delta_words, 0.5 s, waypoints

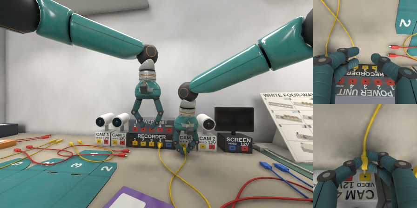R 116 185 428, 1 98 21, -100 -1 7, 6, tips 0 -13 145, 12 11 146, -12 10 147. L -29 69 367, 0 100 6, -99 0 12, 20, tips 0 19 145, 12 -18 146, -12 -18 146. Base. Head 7 0. Camera 1060, 0 0 100, 100 0 0

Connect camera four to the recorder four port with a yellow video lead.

R up 3 away 13 tipaway 0 close 6t500516493i500486494m500486494 L right 0 close 1t500500500i500501500m500500499 B500500500
